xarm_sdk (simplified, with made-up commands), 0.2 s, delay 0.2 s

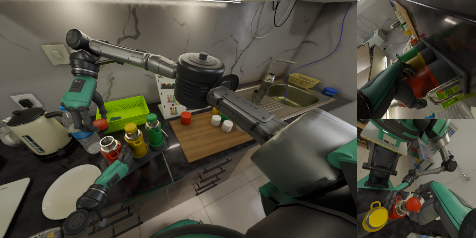R 447 95 288, 0 -1 -100, -87 50 0, 38, tips 15 20 124, 24 72 125, 6 73 125, -10 43 56, -22 41 51. L 431 99 107, 98 12 -17, -13 99 0, 75, tips 15 -2 124, 22 -92 125, 3 -92 125, -12 -92 122, -28 -93 108. Base. Head -23 40. Camera 93 -32 554, 68 -30 -67, -39 -92 1
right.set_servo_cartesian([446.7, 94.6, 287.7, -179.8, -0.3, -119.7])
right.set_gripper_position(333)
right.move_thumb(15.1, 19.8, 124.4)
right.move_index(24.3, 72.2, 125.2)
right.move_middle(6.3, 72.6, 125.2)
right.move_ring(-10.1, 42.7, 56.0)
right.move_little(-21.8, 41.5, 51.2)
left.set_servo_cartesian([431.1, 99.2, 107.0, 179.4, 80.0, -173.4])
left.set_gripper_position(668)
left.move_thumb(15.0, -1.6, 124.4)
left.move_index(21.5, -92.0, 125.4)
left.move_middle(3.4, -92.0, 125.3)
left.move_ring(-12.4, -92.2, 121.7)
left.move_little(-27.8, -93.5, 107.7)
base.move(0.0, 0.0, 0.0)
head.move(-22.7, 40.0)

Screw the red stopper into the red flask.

right.set_servo_cartesian([441.4, 100.1, 251.2, -179.8, -0.1, -117.5])
right.set_gripper_position(202)
right.move_thumb(16.8, 36.2, 121.5)
right.move_index(23.0, 63.9, 123.7)
right.move_middle(6.2, 65.0, 123.1)
right.move_little(-21.4, 41.5, 51.2)
left.set_servo_cartesian([431.6, 98.6, 106.6, 179.0, 79.9, -173.7])
left.set_gripper_position(667)
left.move_thumb(15.1, -0.9, 124.4)
left.move_index(21.5, -92.7, 125.3)
left.move_middle(3.5, -92.8, 125.3)
left.move_ring(-12.3, -92.8, 121.6)
left.move_little(-27.9, -93.5, 107.8)
base.move(-0.1, 0.1, 0.0)
